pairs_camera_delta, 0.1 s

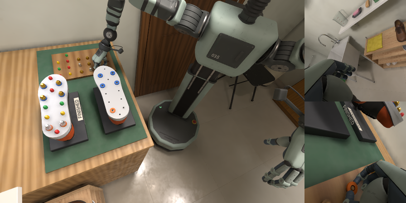R -301 -197 903, -15 52 84, -66 58 -48, 8, tips 15 24 91, 15 52 91, 6 37 55, -8 34 50. L 292 147 386, -15 51 84, 38 -76 53, 81, tips 13 10 103, 18 -89 104, 3 -89 105, -11 -90 102. Base. Camera 737, 15 -52 -84

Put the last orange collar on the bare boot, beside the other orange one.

R: position x=+0 y=-2 z=-3 rotation rx=+0.0 ry=-0.1 rz=+0.0 grip=-8 thumb thumb_x=+0 thumb_y=+2 thumb_z=-2 index index_x=+1 index_y=-3 index_z=-1 middle middle_x=+0 middle_y=+0 middle_z=-1 ring ring_x=+0 ring_y=+0 ring_z=-1 | L: position x=-1 y=+0 z=+0 | base forward=+0 left=+0 turn_left=+0.0
